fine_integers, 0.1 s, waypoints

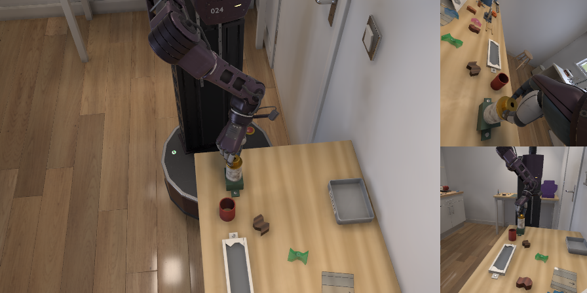R 472 -104 123, 0 0 -100, 66 -75 0, 12, tips 14 22 104, 13 57 104, 6 36 56, -8 34 51, -18 33 46. Base. Camera 1115 -356 1146, -55 18 -81, 33 94 -1
47207,-10397,12268,-29412,-11020,68,1201,1384,2205,10403,1272,5715,10443,572,3617,5599,-779,3355,5063,-1767,3304,4551,0,0,0

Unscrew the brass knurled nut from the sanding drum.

47215,-10342,12308,-24554,-19555,51,0,1515,4336,9694,1570,3866,9793,573,3618,5394,-832,3362,4989,-1769,3415,4377,11,3,-2
